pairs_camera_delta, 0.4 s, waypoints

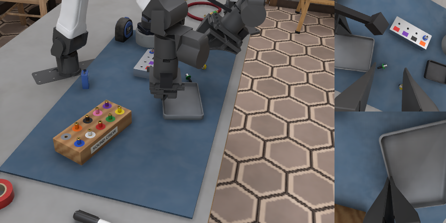R -11 -40 988, -5 80 59, 100 2 6, 2. L 72 -185 1029, -60 63 49, -1 -62 79, 50. Camera 583, 4 -80 -60

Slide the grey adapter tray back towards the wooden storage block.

R: position x=-1 y=+4 z=-6 rotation rx=+0.1 ry=+0.5 rz=-0.4 grip=-2 | L: position x=+0 y=+0 z=+0 rotation rx=-0.6 ry=-0.2 rz=+0.5
